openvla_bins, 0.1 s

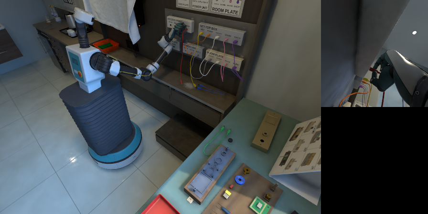R 192 -563 1271, 89 24 -38, -9 -73 -68, 0, tips 15 35 106, 19 53 108, 6 45 63, -11 43 56, -22 42 51. Base. Camera 1643, -7 -73 -68

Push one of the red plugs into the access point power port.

128 128 128 128 128 128 0 128 128 128 128 128 128 128 128 128 128 128 128 128 128 128 128 128 128
